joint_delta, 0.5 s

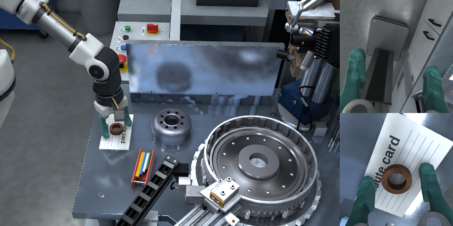R joints -20 91 -47 119 -70 -47 36, 258 -370 18, -11 -9 -99, -64 77 0, 54. L joints -26 24 3 111 -2 45 30, 403 -6 274, 0 0 -100, 0 -100 0, 72. Torso joints 884. Camera -452 -528 785, 71 2 -71, 3 -100 1

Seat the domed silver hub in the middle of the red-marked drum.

R517467459530468465476500 L499500500500500500501500
